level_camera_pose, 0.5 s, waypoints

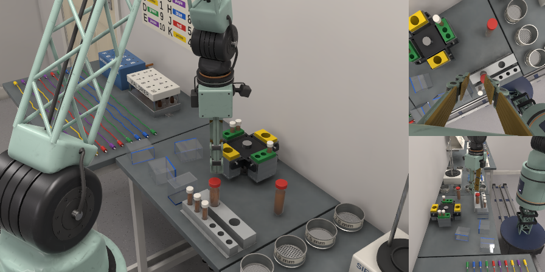R 37 740 1035, 3 100 2, -2 2 -100, 45. Camera 913, 0 54 84, 100 -1 0
R509685509503600502498502400045

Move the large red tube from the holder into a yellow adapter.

R508689502500600500491500400045
